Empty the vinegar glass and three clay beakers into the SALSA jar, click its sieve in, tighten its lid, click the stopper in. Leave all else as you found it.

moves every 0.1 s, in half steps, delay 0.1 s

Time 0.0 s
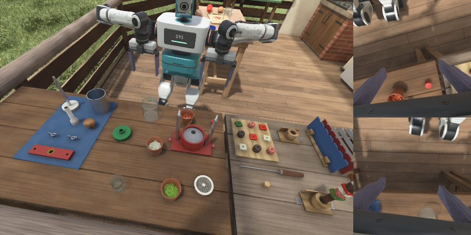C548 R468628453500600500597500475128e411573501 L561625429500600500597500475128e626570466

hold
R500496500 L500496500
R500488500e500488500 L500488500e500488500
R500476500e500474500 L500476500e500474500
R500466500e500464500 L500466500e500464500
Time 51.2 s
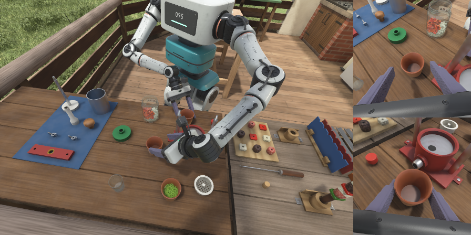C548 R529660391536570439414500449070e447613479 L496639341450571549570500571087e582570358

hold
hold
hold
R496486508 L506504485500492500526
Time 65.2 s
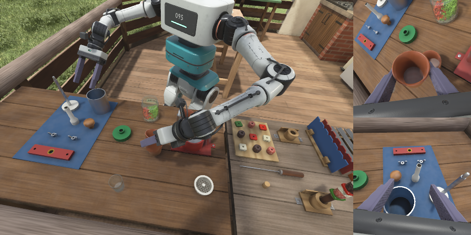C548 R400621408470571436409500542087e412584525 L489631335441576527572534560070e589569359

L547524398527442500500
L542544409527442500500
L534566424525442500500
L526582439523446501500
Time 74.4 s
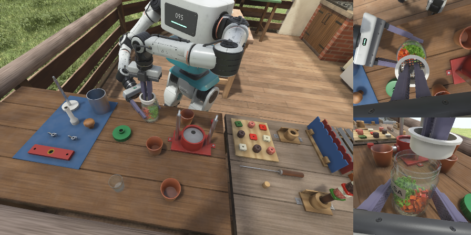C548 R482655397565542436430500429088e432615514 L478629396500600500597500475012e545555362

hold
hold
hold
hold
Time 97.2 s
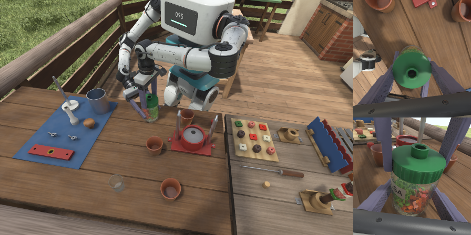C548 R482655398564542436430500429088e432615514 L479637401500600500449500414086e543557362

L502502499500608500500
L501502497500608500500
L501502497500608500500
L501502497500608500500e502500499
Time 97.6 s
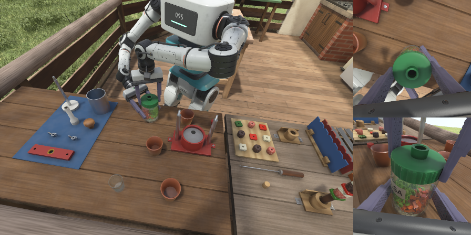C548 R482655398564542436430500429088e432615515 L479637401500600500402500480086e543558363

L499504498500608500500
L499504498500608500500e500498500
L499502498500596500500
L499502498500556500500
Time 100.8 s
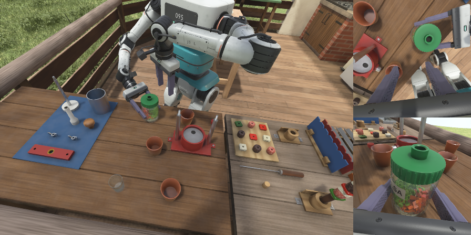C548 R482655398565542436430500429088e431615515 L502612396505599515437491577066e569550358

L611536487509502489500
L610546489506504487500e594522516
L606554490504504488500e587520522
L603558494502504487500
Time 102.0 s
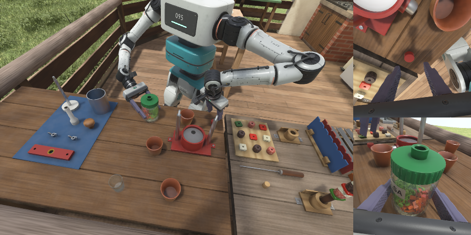C548 R482655398565542436430500429088e431615515 L565648392530593522442500582057e616564371

hold
hold
hold
hold
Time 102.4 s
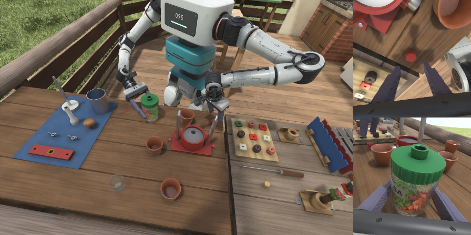C548 R482655398565542436430500429088e431615515 L565649392531593522442500581057e616564371

hold
hold
hold
hold
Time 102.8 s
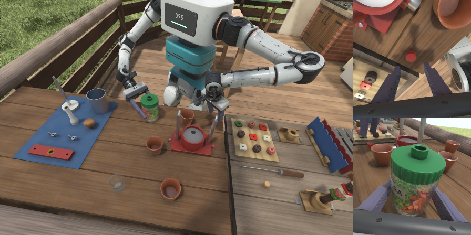C548 R482655398564542436430500429088e431615515 L565649392531593522442500581057e616564371

hold
L500510500
L500522500
L500536500
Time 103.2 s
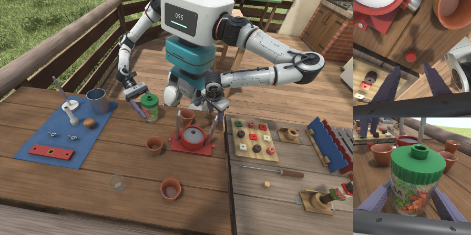C548 R482655398565542436430500429088e431615515 L565649392530593522442500581057e616564371

L500546500
L500544500
L500536500
L500524500
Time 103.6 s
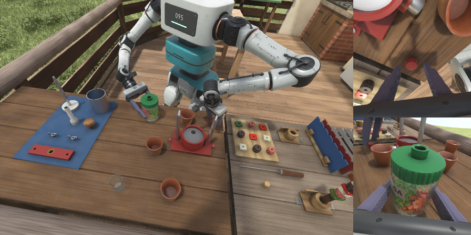C548 R482655398564542436430500429088e431615515 L565658392531593522442500582057e613566369

L500514500
hold
L500502500
L500500500500500500460
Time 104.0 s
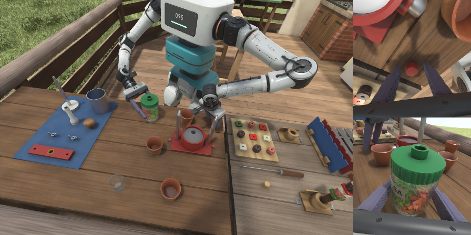C548 R482655398565542436430500429088e431615515 L565662392531593522442500581057e612567368

L500500500500500500460
L500500500500500500460
L500500500500500500463
hold
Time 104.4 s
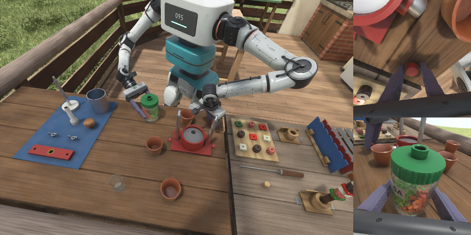C548 R482655398564542436430500429088e431615515 L565662392531593522442500581029e612567368

hold
hold
hold
hold
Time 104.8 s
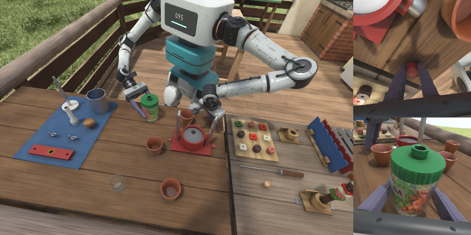C548 R482655398565542436430500429088e431615515 L565662392531593522442500582028e612567368

hold
hold
L500488500
L498472501500498500500
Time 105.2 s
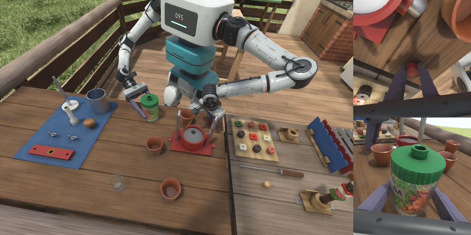C548 R482655398565542436430500429088e431615515 L565662392531593522442500582028e612567368

L492444501500490500500
L484416503500480500500
L475396506500468500500
L465386507502460499500
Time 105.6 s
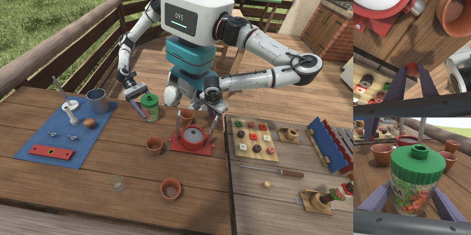C548 R482655398564542436430500429088e431615515 L563650392528593524436500577028e616564371

L456386508502456499500
Re500500500 L446398509502452499500e484478489
L424428512504452499500
L399456512502452499500
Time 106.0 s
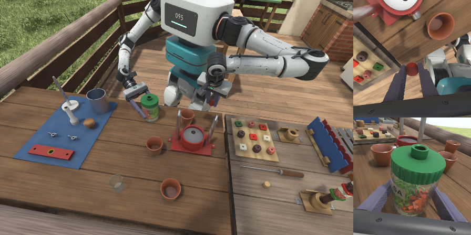C548 R482655398564542436430500429088e431615515 L552624394517593532412500547028e614559369

L380480514502452499500
L370494515500454500500
L366500514501454502500
L363500513501452502500e403490475
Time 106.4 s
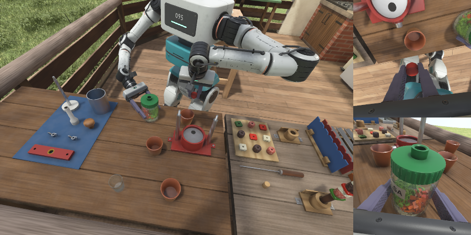C548 R482655398564542436430500429088e431615515 L529620397508593537402501518028e598557362

L365502513499452503500e406486482
L367502512499452503500e410488489
L371508511499454503500
L381512509499458503500
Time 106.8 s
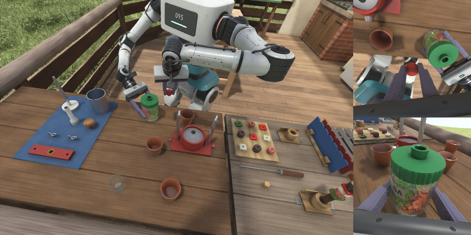C548 R482655398564542436430500429088e431615515 L496620400493593537402501478028e571554357

L412514508499468503500
L444512504499478503500
L473508500
L492502501501496502500
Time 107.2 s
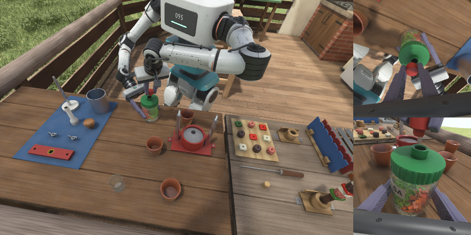C548 R482655398564542436430500429088e431615515 L479623401485593534409500458028e561555358

hold
hold
hold
hold
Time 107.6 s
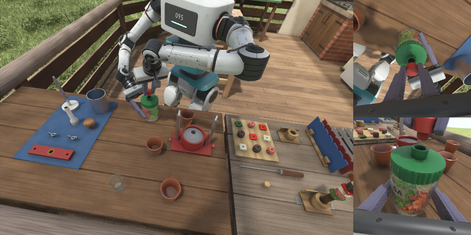C548 R482655398564542436430500429088e431615515 L479623401484593534410500457028e562555358

hold
hold
hold
hold
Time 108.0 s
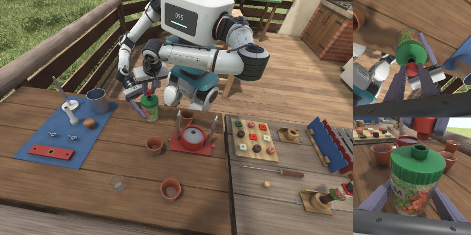C548 R482655398565542436430500429088e431615515 L479623401484593534410500457028e562555358

hold
hold
hold
L500506500
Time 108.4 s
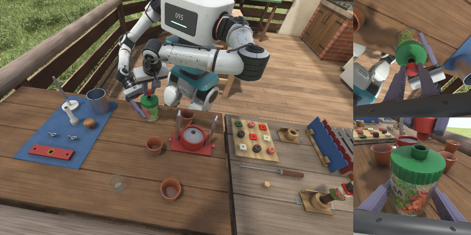C548 R482655398565542436430500429088e431615515 L479623401484593534410500457028e562555358

L500514500
L500522500
L500524500
L502520499
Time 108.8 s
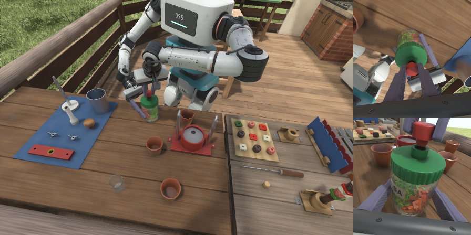C548 R482655398564542436430500429088e431615515 L479626401484593534410500457028e561557358

L502512499e498498501
L500506500
hold
hold
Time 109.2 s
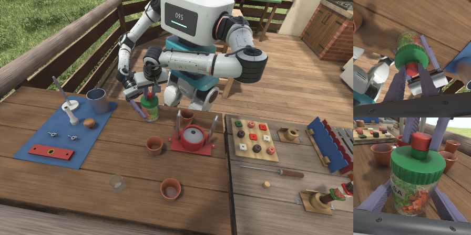C548 R482655398565542436430500429088e431615515 L479628401484593534410500457028e561557358

hold
L500508500
L500514500
L501520502
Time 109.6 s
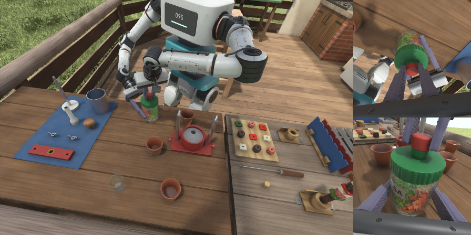C548 R482655398565542436430500429088e431615514 L479628402483593534410500457028e561557358

L499524503
L499530503
L499534504
L499536504
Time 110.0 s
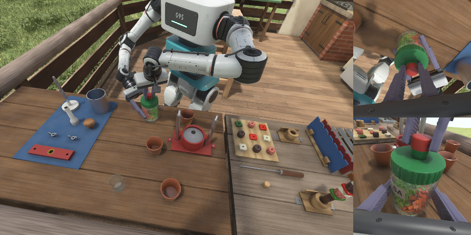C548 R482655398564542436430500429088e431615514 L479629402483592534410500457028e561558358

L499534504
L499528503
L501520502
L500512500
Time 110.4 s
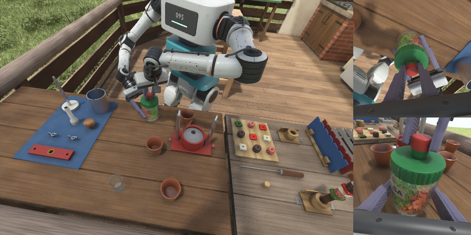C548 R482655398564543436430500429088e431615514 L479629402483592534410500457028e561558358

L502504499
hold
hold
hold
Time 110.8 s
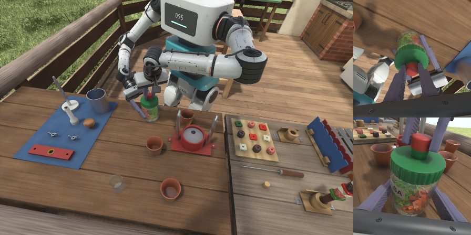C548 R482655398564543436430500429088e431615514 L479629402483593534410500457028e562558358

hold
hold
L501504497499500498509
L501502497
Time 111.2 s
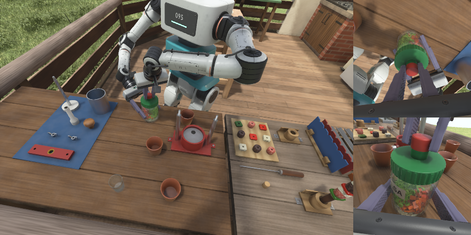C548 R482655398564543436430500429088e431615514 L479629402483593534410500457028e562558357

L501500497
L501496497500500500500
L499492498
L500490500500500500509
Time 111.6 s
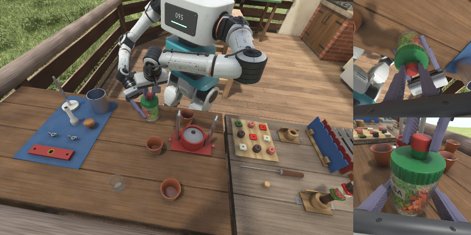C548 R482655397564543436430500429088e431615514 L479629401484593534410500457029e562558358

L498490501499500503509
L498492501501500502509
hold
L500496500500500500500
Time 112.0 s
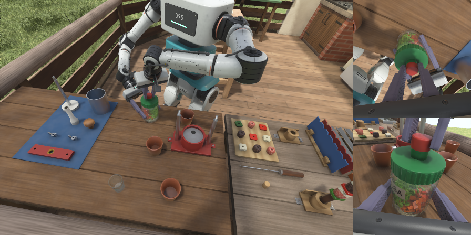C548 R482655397564542436430500429088e431615514 L479628401483592534410500457030e562558357

hold
hold
hold
hold
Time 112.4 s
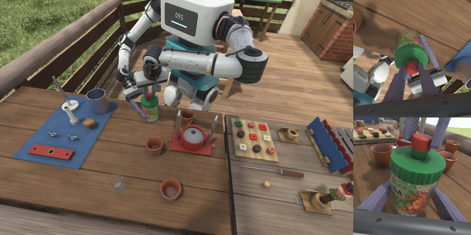C548 R482655398564542436430500429088e431615514 L479627401483593534410500457029e562557357

hold
hold
R500500500500500500532 L500500500500500500521
hold
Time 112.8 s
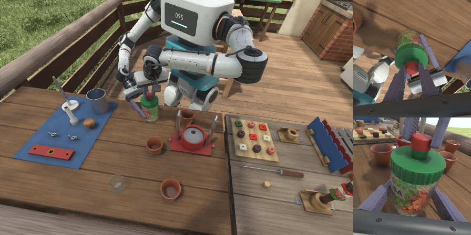C548 R482655398564542436430500429088e431615514 L479627401483593534410500457029e562557357

hold
hold
hold
hold
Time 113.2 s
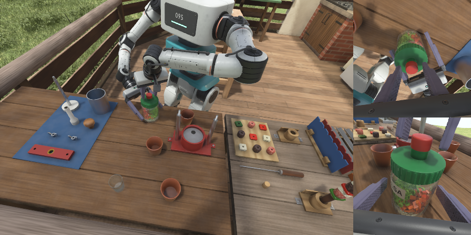C548 R482655398564542436430500429120e431615514 L479627401483593534410500457050e562557357

hold
R494496506 L502494499
R486488515 L502484499
R470476531 L500468500
